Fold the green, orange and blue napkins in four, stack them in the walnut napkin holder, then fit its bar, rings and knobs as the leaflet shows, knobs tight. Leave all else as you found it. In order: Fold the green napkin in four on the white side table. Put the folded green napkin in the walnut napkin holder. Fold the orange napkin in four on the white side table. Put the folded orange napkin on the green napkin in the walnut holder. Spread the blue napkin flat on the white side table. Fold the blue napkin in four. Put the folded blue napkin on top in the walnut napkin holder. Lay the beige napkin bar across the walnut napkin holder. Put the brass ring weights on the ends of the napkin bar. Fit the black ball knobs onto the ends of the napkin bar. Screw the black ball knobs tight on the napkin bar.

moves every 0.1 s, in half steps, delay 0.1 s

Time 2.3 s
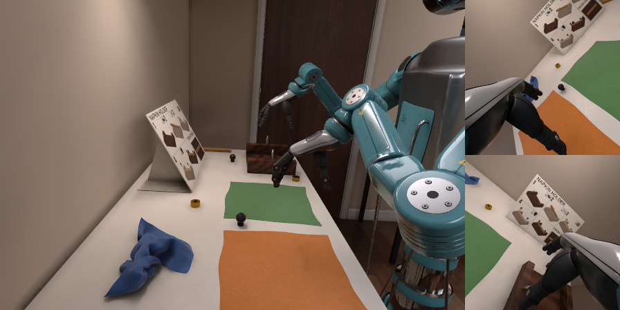C518 R546556525500600500402500520096t515488623i521606624m504606625e625549542 L545568411500600500598500480096t515512623i521394624m504394625e571547338

hold
B500496502
B499484509
B497469517
B496456525
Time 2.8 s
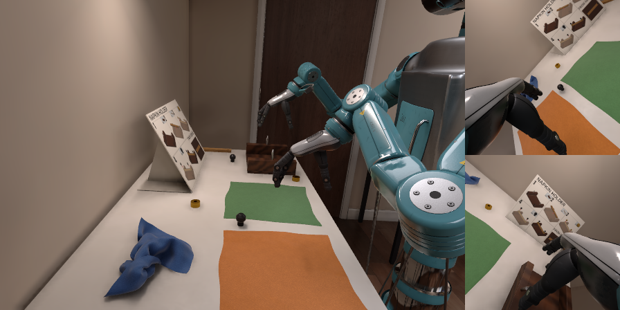C518 R545556528500600500401500517096t515488623i521606624m504606625e624549547 L547568414500600500599500483096t515512623i521394624m504394625e575547342

B496448530
B496444532
B496444531
B496448529
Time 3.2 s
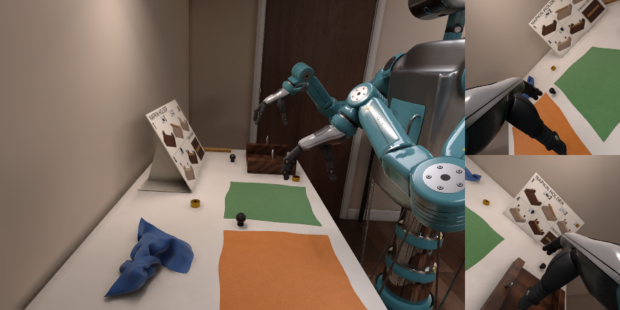C518 R542556541500600500400500509096t515488623i521606624m504606625e620549563 L554568427500600500600500491096t515512623i521394624m504394625e586547355

B497457524
B498470517
B499486509
hold
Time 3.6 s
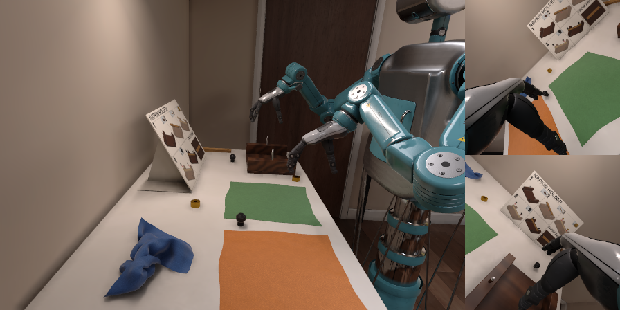C518 R539556551500600500400500502096t515488623i521606624m504606625e615549579 L559568438500600500600500498096t515512623i521394624m504394625e597547369

hold
hold
hold
hold
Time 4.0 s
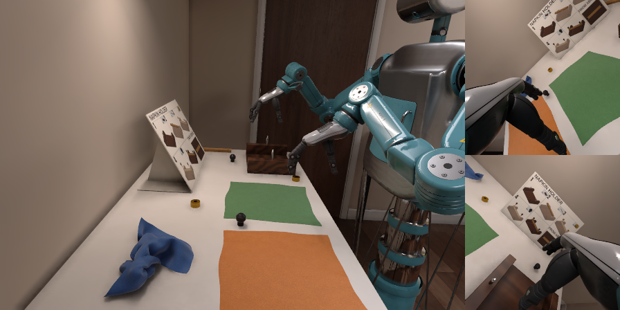C518 R539556550500600500400500502096t515488623i521606624m504606625e615549580 L559568437500600500600500498096t515512623i521394624m504394625e597547369

hold
hold
R500506500 L500506500e507522509
R500520500e499514508 L500520502e520562526
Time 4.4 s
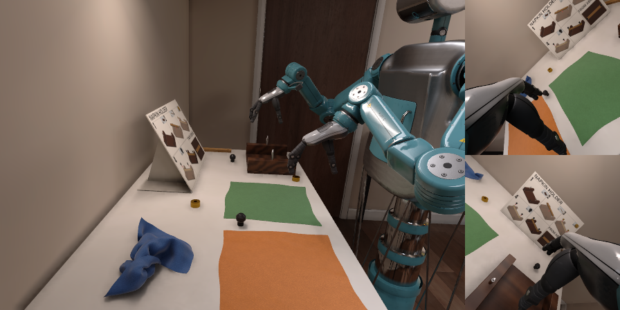C518 R539556550500600500400500502096t515488623i521606624m504606625e615549580 L559568437500600500600500498096t515512623i521394624m504394625e597547370

R500534500e499522512 L500532500e526588539
R498534502e499526514 L500534500e526590543
R500522500e499516512 L500524500e526574543
Re499502508 Le522548538
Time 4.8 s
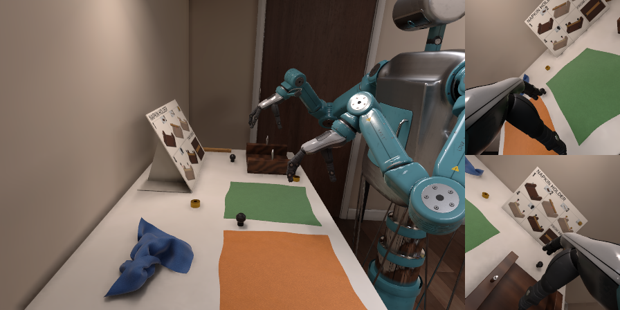C518 R539563550500600500400500502096t515488623i521606624m504606625e615554582 L559574437500600500600500498096t515512623i521394624m504394625e602562376

L500500500
hold
hold
hold
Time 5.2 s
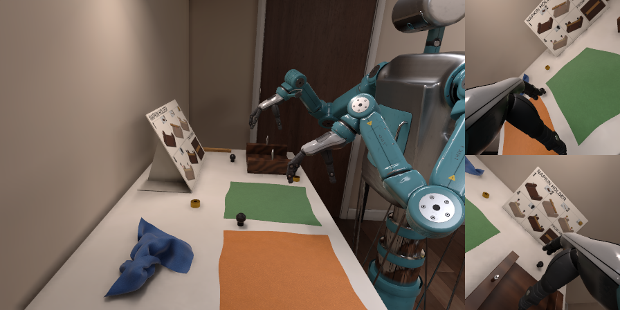C518 R539563550500600500400500502096t515488623i521606624m504606625e615554583 L559574437500600500600500498096t515512623i521394624m504394625e605569381

R499506490t500504501i500496501m500496500 L494504501t500496501i500504501m500504500
R500514476t500510501i500490501m500490500 L487508505500502500500t500490501i500510501m500510500
R501524454t500511501i500488501m500488500 L477516508500504500500t500489501i500512501m500512500
R500536436t500512500i500488500m500488500 L467522511500506500500t500488500i500512500m500512500
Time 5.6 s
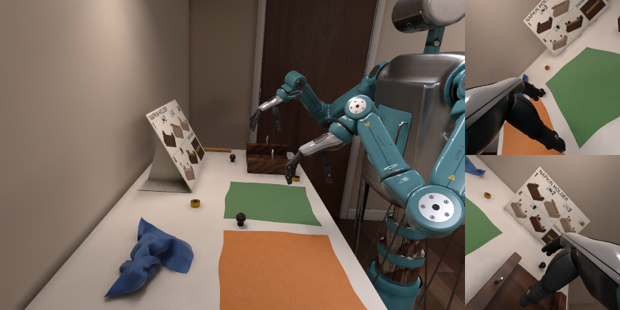C518 R539566545500600500400500502085t515496624i521596626m504598625e613556580 L556576438500600500600500497085t515504624i521404626m504402625e605568381

R500546420t500512500i500489500m500488500 L459528512500506500500t500488500i500511500m500512500
R501552408t500512500i500489500m500488500 L452532515500506500500t500488500i500511500m500512500
R501556404t500514500i500488500m500488500 L450536517500508500500t500486500i500512500m500512500
R499558403t500501500i500498500m500496500 L452538517502508502500t500499500i500502500m500504500
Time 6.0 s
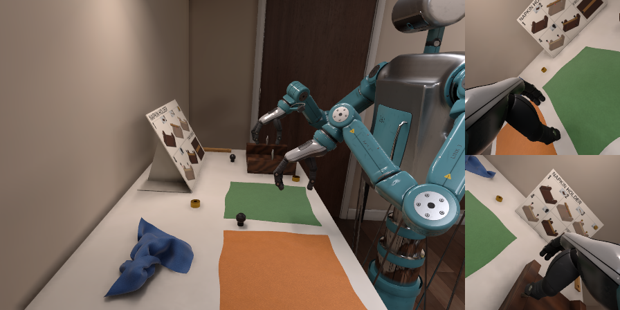C518 R539575528500600500400500502061t515508624i521584626m504585625e611562573 L548582441501600499600499493061t515492624i521416626m504415625e604568382

R499560405t500509500i500495500m500498500 L454538516502508502500t500491500i500505500m500502500
R501560410t499500500m500498500 L454538514502508502500t499500500i500502500m500502500
R502556420t500503500i500495500m500495500 L461536512500506502500t500497500i500505500m500505500
R502550434t500502500m500495500 L469534509500506500500i500501500m500502500
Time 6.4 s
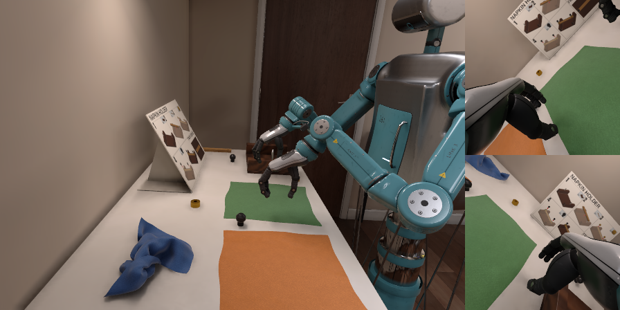C518 R539588509500600500400500502050t515515625i521578626m504581625e608569559 L538590444500600500599500487050t515485625i521421626m504419625e602568385

R503540454t501513498i500492499m500496499 L479526508t501486498i500509499m500504499
R501526472t500501500i500499500m500498500 L487516505t500499500i500501500m500502500
R499512488t500506499i500495499m500497499 L496508502500502502500t500493499i500506499m500504499
R500504496t500495500i500503500m500500501 Lt499505500i500497500m500501500
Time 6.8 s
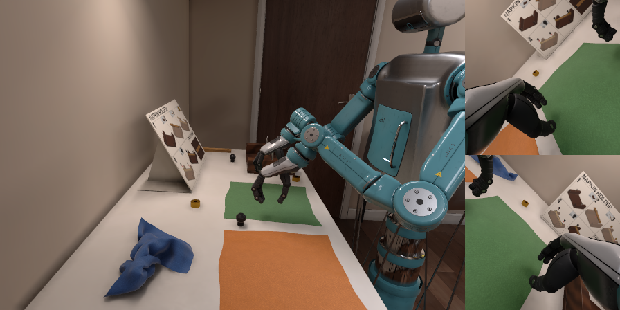C518 R539595500500600500400500502039t515521624i521574625m504576625e609572551 L534595445500600500599500484039t515479624i521426625m504423625e601568386

Rt500497500m500501500 Lt500503500
R500500500 Lm500499501
hold
R500506500 L500506500
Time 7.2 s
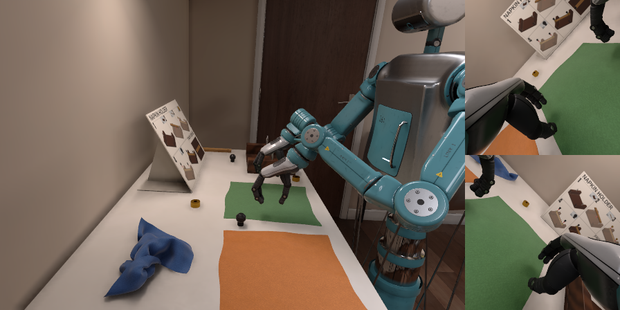C518 R539595500500600500400500502043t515518624i521576625m504577625e609572551 L534595445500600500599500484044t515482624i521424625m504424625e601568386

R500514500 L500516500
R500526500 L500526498
R500534502 L500534498
R500538502500500498500 L500538498500498498500
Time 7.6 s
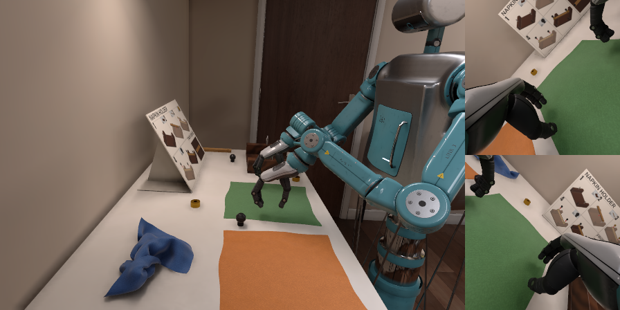C518 R539599499500600500400500502044t515517624i521576625m504577625e610573551 L534599445500600500599500484044t515483624i521424625m504424626e602569386

R500536500 L502536500
R498528500 L500528500
R500520500 L500520500
R500512500 L500512500
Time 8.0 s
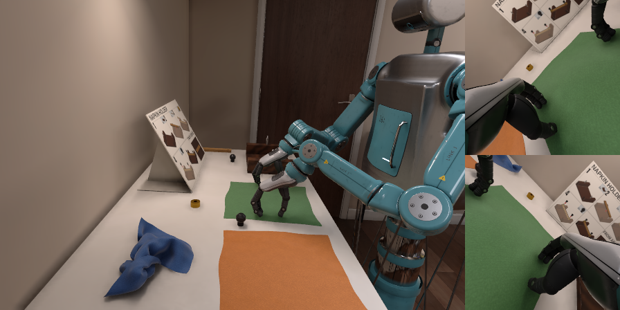C518 R538606500500600500400500502043t515517624i521575625m504576625e612574551 L534606445500600500599500484043t515483624i521424625m504424625e605571387

R502512500 L502510500
Rm500500501
Ri500501501
Rt500500501 Lm500499500
Ri500502501
Rt500503500i500498500m500498500 Lt500497501i500502501m500502501
Rt500505500i500494500m500495500 Lt500495500i500504500m500504500
Rt500505500
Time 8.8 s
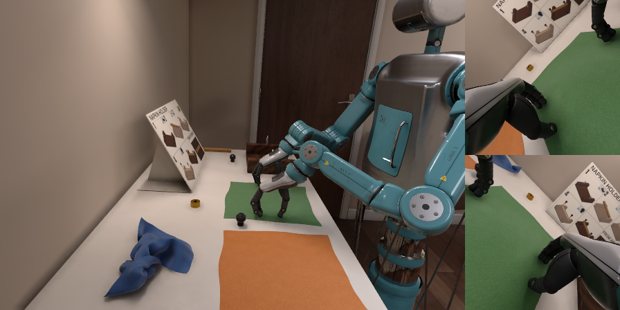C518 R538606500500600500400500502043t515518625i521575626m504576625e613574551 L534606445500600500599500485043t515483624i521424625m504424625e605571387

Rt500505500m500495500 Lt500495500i500506500m500505500
Rt501505500i500494500m500495500 Lt500496500m500504500
Rt501505500i500494500m500495500 Lt500496500i500504500m500504500
Ri500494500m500495500 Lt500496500i500505500m500505500
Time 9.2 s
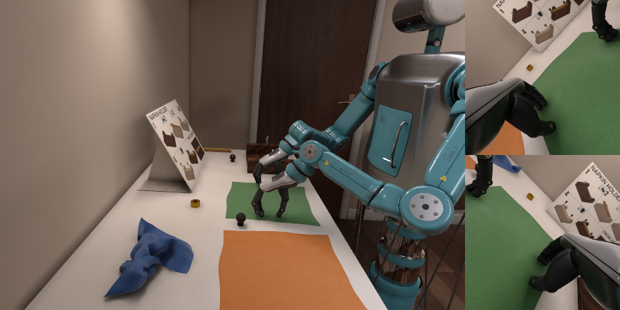C518 R538606500500600500400500502034t514521625i521570626m504570625e613574551 L534606445500600500599500484034t515478624i521429625m504430625e605571387

Rt500505500i500494500m500495500 L502512498t500496500i500505500
Rt500505500i500494500m500495500 Lt500495500i500505500m500504500
Rt500506500i500494500m500495500 Lt500495500i500505500m500505500
Rt500506500i500494500m500495500 Lt501495500i500505500
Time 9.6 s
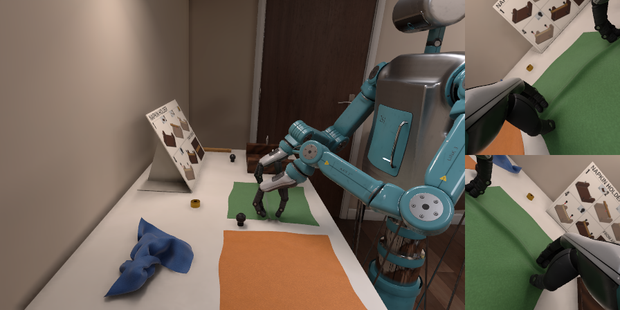C518 R539606499500600499400500502022t515525625i521562626m504563625e613574551 L534606445500600500599500484025t515475625i521434625m504435625e605571387

Rt500506500i500494500m500495500 Lt501494500i500505500m500505500
Rt501506500i500494500m500495500 Lt501494500i500505500m500505500
Rt501507500i500494500m500495500 Lt500494500i500505500m500505500
Rt501507500i500494500m500495500 Lt500493499i500505500m500505500
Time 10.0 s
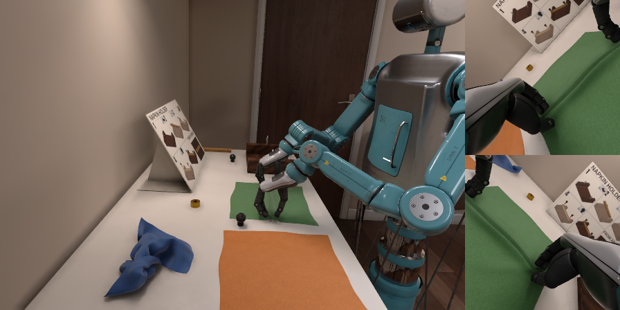C518 R539606499500600499400500502012t514530625i521556626m504558625e613574551 L534606445500600500599500484018t515472625i521439625m504440625e605571387

Rt501508499i500493499m500495500 Lt500492499i500505500m500505500
Rt500504499i500494498m500495500 L498512498i500505500m500505500
Rm500495500 Lt500494500i500505500m500505500
Rm500494500 Lt500495500i500505500m500505500
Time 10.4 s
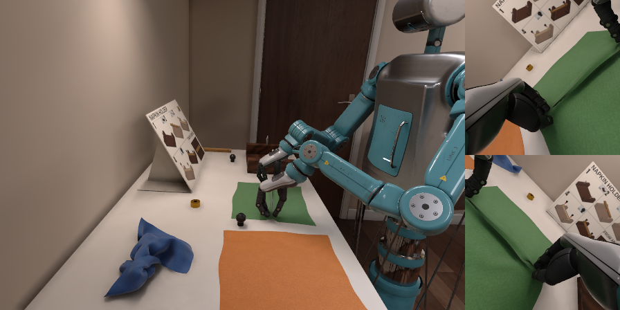C518 R538606499500600499400500502001t515533625i521548625m504552626e612574551 L534606445500600500599500484005t515466624i521446626m504447625e605571387

Rt501507498i500498499m500499499 Lt500494500i500506499m500505500
Rt502515496i500495498m500498498 Lt500497500m500503500
Rt502521494i499491496m500496497 Lt501489497i500507497m500503498
Rt502522493i499490495 Lt502482494i499511496m500506497
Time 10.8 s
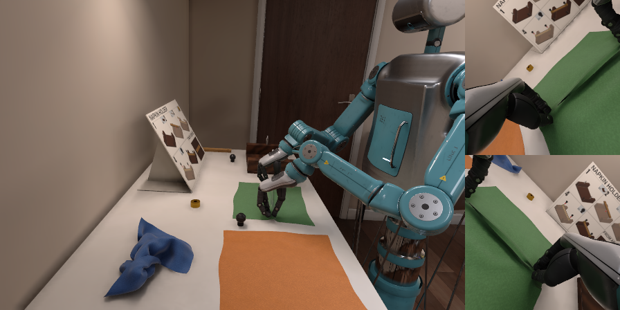C518 R538606499500600500400500502000t515533625i521546624m504550625e612574551 L534606445500600500599500484001t515466626i521448626m504450626e605571387

Lt502478492i498514494m500507496
hold
Rm501496498
hold
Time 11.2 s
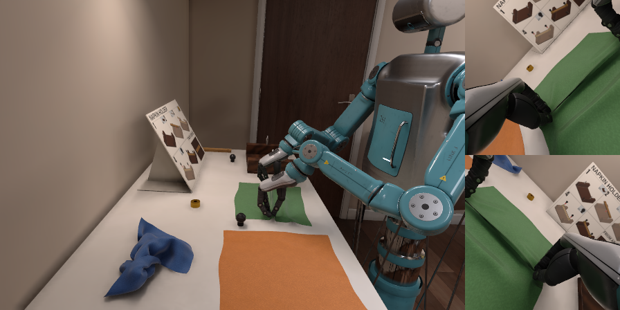C518 R538606499500600499400500502000t513534625i518545624m504549624e612574551 L534606445500600500599500484000t514463625i519449626m503452625e605571387

hold
R502506504 L503506494
R502494504 L503496494
R502476504e491492509 L500478496
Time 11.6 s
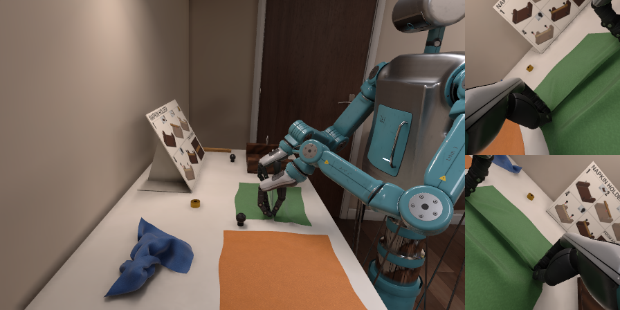C518 R539606499501600500400501502000t513534625i518545623m504548624e612574551 L534605445500600500599500484000t514463625i519449626m503452625e605571387

R502454504 L500456496500500500500
R500436502 L500434498500500502500
R500424500 L500424496
R500416502 L498416498e464474498
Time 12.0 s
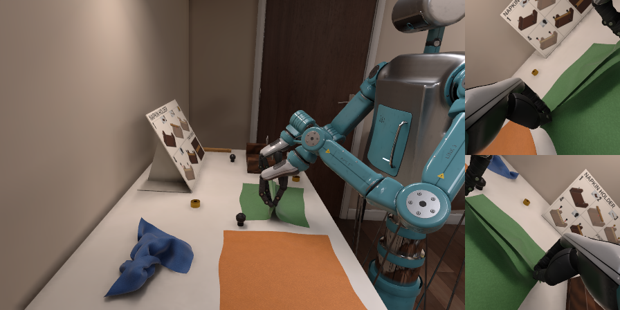C518 R539595500500600500400500502000t513535625i519545623m504548624e609572551 L534595445500600500599500484000t514463625i519449626m503452625e603569386

R500410502 L498410498
R498410502 L500410498
R500418500 L500416498
R500438502 L500436498
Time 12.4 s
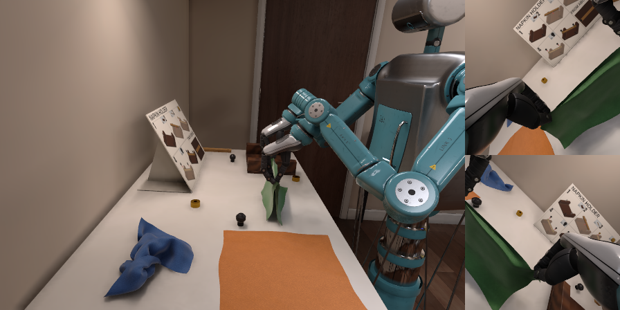C518 R539576500500600500400500502000t512537624i519544623m504546623e601568549 L534576445500600500599500484000t514463625i519449626m503452625e595564387

R500460502 L498456498
R500480498500498500500 L500478500
R500492498
hold
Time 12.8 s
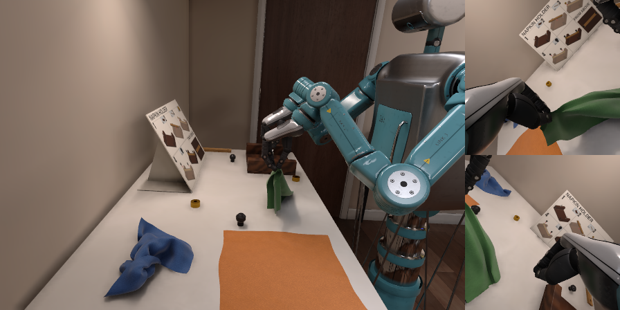C518 R539569500500600500400500501000t510539624i519541622m504548624e596565547 L534569445500600500599500485000t514463625i519449626m503452625e590560389

Ri501498499
hold
hold
Rt505509497i501501500m500499500
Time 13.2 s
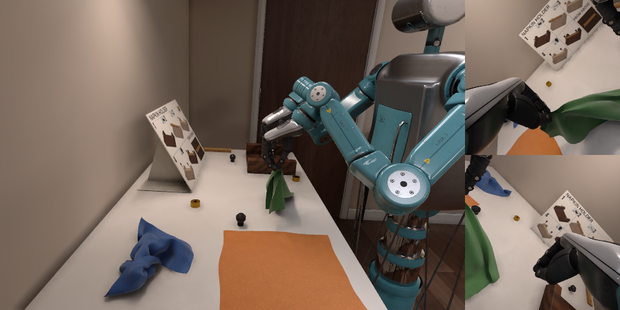C518 R539568500500600500400500501000t511540623i521543623m504548624e596564547 L534569445500600500599500484000t514463625i519449626m503452625e590560389

Rt503501500i501506502m500501501
Rt503500500m500501501
Ri501504501
hold
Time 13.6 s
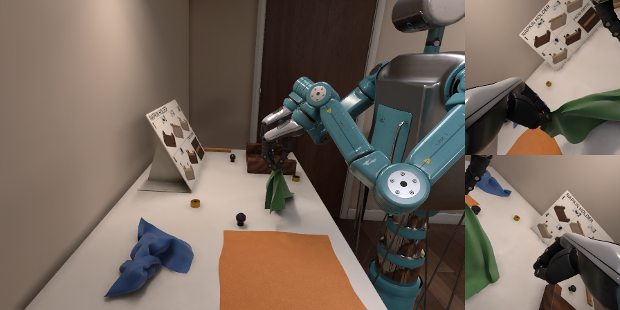C518 R539568500500600500400500501000t512539624i522548625m504550625e596564547 L534569445500600500599500484000t514463625i519449626m503452625e590560389

hold
Rm500500499
R502502498500498500500t501500500i500501501m500501500
R505508492500492500500t501493501i501509502m500509501 L500504500
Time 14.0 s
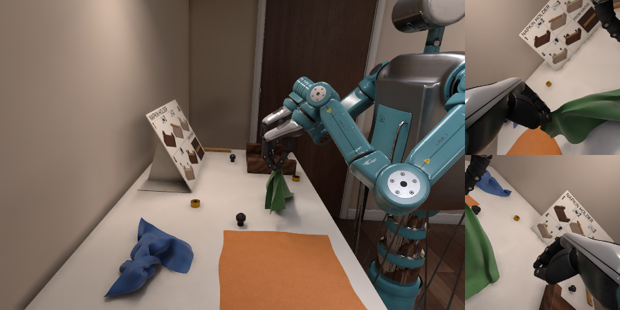C518 R539568500500600500400500501000t513539624i522549625m504550625e596564547 L534569445500600500599500484000t514463625i519449626m503452625e590560389

R510516485500480500500t501484501i500518502m500517501 L500508500
R516524475500468500500t501482501i499522500m500522501 L500512500
R523530466500456500500i499517499m500516499 L500514500
R528538461500446500500i499509499e522508526 L500518500
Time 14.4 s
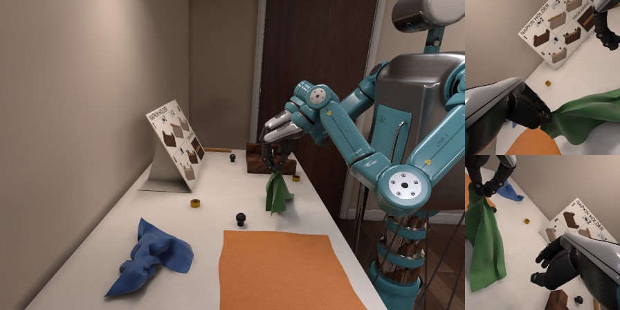C518 R541572496500600500401500483028t514525625i522568626m504568626e598566549 L534570445500600500599500484000t514463625i519449626m503452625e591561389

R530544457498442500500e519506528 L500520500
R531546455498440500500m500501500 L500520500
R529548455498438500500 L500520500
R528548457500438500500 L500520500
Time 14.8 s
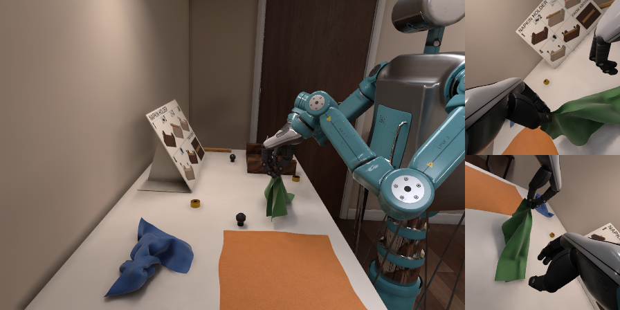C518 R548583485500600500421500439038t515520625i521573626m504573625e603567554 L534575445500600500599500484000t514463625i519449626m503452625e593563388

R526546462500444500500 L500520500
R523542468498450500500 L500518500
R516536475498460500500 L500514500
R510526485498472500500 L500510500
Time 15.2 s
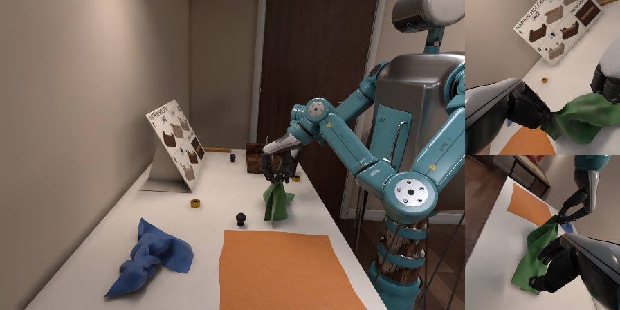C518 R553591478500600500446500416038t515520625i521573626m504573625e603567555 L534579445500600500599500484000t514463625i519449626m503452625e595564387

R505516490500484500500 L500506500
R502506496500492500500
hold
hold
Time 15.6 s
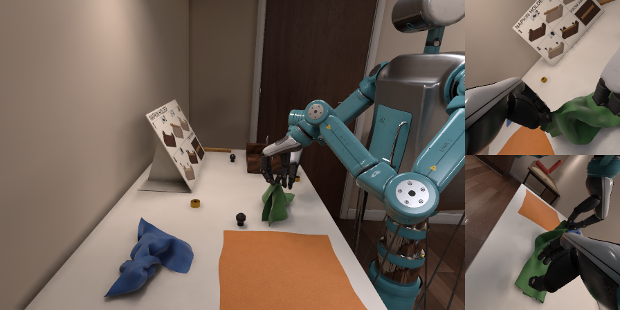C518 R554594477500600500456500410038t515520625i521573626m504573625e603567555 L534580445500600500599500484000t514463625i519449626m503452625e595564387

R500508500
R500518498
R502530496500498500500
R503536494500496500500
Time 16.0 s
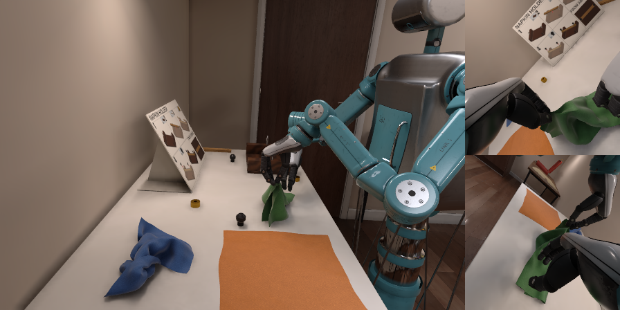C518 R554597476500600500456500410038t515520625i521573626m504573625e604568555 L534580445500600500599500484000t514463625i519449626m503452625e595564387

R503540494500496500500
R503538494500496500500
R502530496
R502522498
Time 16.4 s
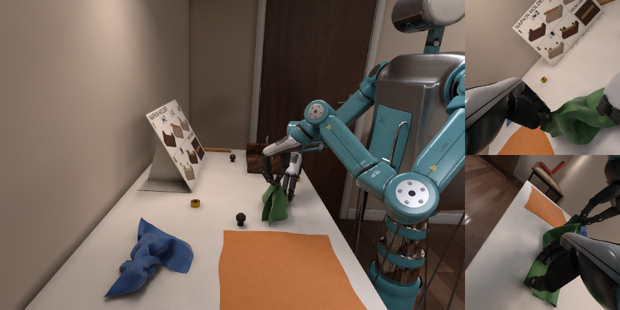C518 R555604475500600500459500409038t515520625i521573626m504573625e605569554 L534580445500600500599500484000t514463625i519449626m503452625e595564387

R500514500
R500512502
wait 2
Rt500506500i500494500m500496501
hold
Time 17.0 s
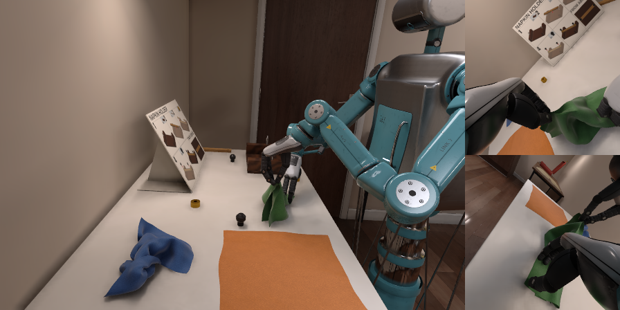C518 R554606475500600500459500409038t515520625i521573626m504573625e606569553 L534579445500600500599500484000t514463625i519449626m503452625e595564387

Rm500495500
Rt500506500i500494500m500495500
Rt500506500i500494500m500495500
Ri500494500m500495500
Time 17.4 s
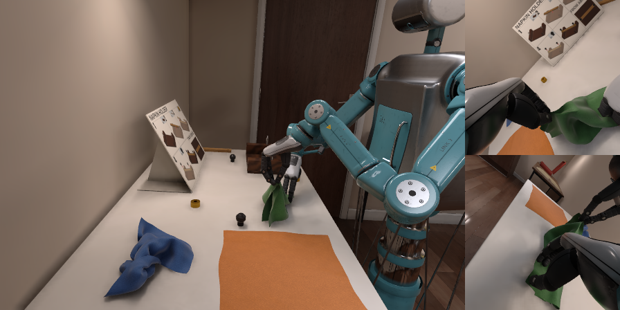C518 R554606475499600500459500409029t515523625i521567626m504568625e606569553 L534579445500600500599500484000t514463625i519449626m503452625e595564387

Rt501507500i500494500m500495500
Rt501501500i500494500m500495500
Ri500494500m500495500
Ri500493499m500495500
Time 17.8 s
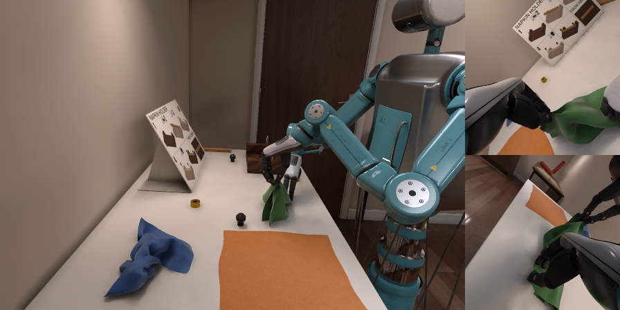C518 R554606475500600500459500409018t514527625i521559626m504562625e606569553 L534579445500600500599500484000t514463625i519449626m503452625e595564387

Ri500493500m500495500
Ri500494500m500495500
Ri500494499m500495500
Ri500494498m500495500
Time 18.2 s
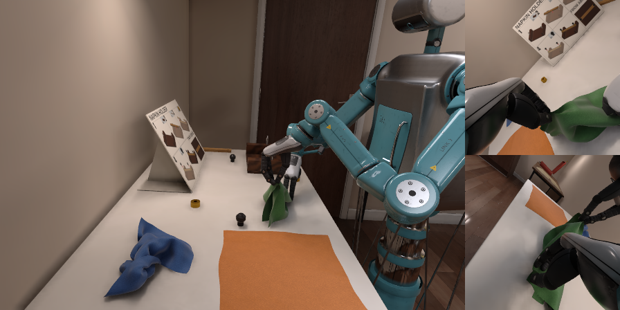C518 R554606475499600500459500409013t515526625i522552626m504556625e606569553 L534579445500600500599500484000t514463625i519449626m503452625e595564387

Rm500495500
Rm500495500
Rm500495500
Rt501508499i499500500m500499499
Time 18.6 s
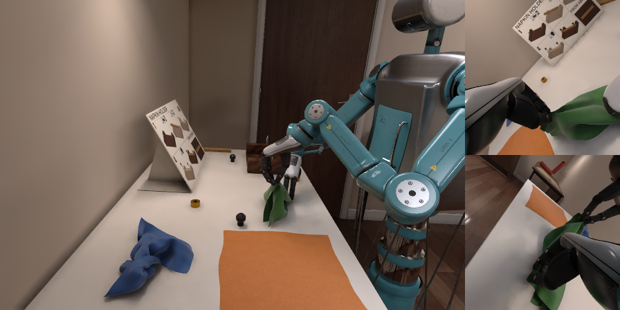C518 R554606475499600500459500409007t515527625i522547624m504550625e606569553 L534579445500600500599500484000t514463625i519449626m503452625e595564387

Rt501515497i499495498m500498498
Rt502521494i498491496m500497497
Rt502519494i499491496m500496498
hold
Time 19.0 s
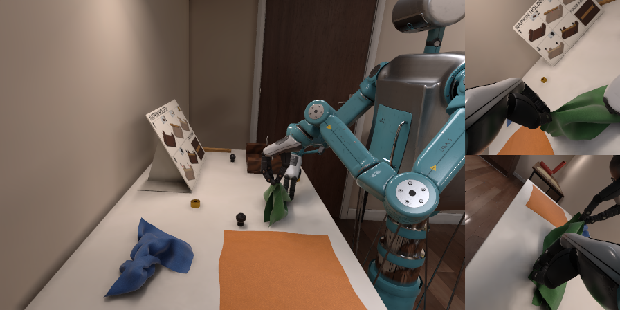C518 R554606475500600500459500409000t515532624i522545624m504548624e606570554 L534579445500600500599500484000t514463625i519449626m503452625e595564387

Ri499491496
Rt502518495m501495498
hold
Ri498490495
Rm500495498
Rt502519494m500494498
hold
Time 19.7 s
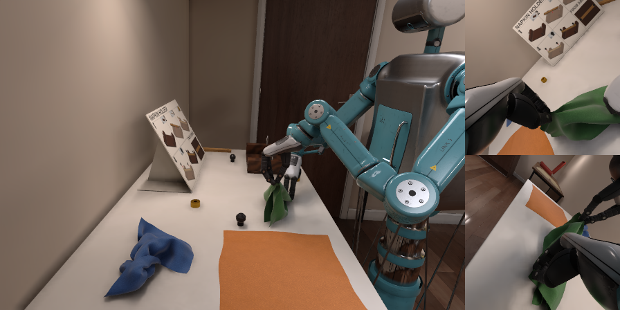C518 R554606475499600500459500409000t515533624i522546624m504548625e606570554 L534579445500600500599500484000t514463625i519449626m503452625e595564387

Rt502518494
R502508500i496490496
R502502500
R500492500
